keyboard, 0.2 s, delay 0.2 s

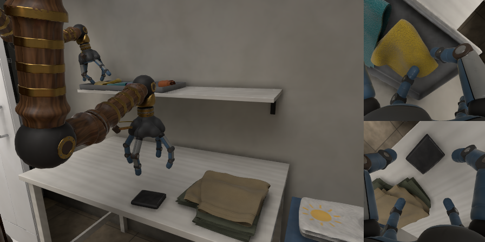R -136 376 852, 0 100 0, 34 0 94, 140, tips 0 -80 179, 80 0 179, 0 80 179, -80 0 179. L -517 112 1487, 22 98 4, -63 17 -76, 40, tips 0 29 179, 146 0 158, 0 -30 179, -146 0 158. Base. Camera 545, -1 25 97, 100 3 0

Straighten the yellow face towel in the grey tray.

L> x1
